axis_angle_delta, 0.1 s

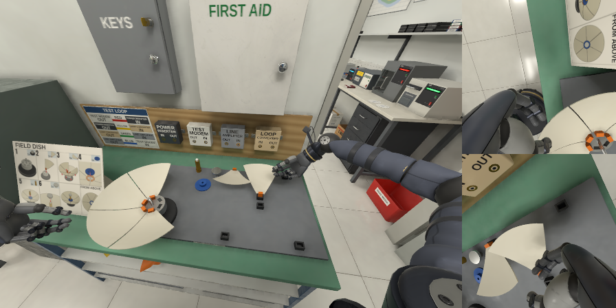R 538 -354 1011, 14 94 -31, 23 -34 -91, 26, tips 15 27 124, 24 67 125, 7 67 125, -10 40 66, -21 39 60. L 507 364 1051, 4 -86 -50, 9 -50 86, 26, tips 15 -26 125, 23 -68 126, 7 -67 125, -10 -40 66, -21 -39 60. Base. Camera 133 -26 1469, 76 -24 -61, -30 -95 0

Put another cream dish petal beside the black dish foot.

right position: 1.5 -4.6 -1.8; rotation: -0.02 -0.92 0.38 3.9; gripper: 2.6; thumb: 0.0 -0.1 0.0; index: 0.0 0.0 0.0; middle: 0.0 0.1 0.0; ring: 0.0 0.0 -0.1; little: 0.0 0.0 0.0
left position: 0.0 0.0 0.0; gripper: 2.6; index: -0.1 0.1 0.0; middle: 0.0 0.0 0.0; ring: 0.0 0.0 0.0; little: 0.1 0.0 -0.1
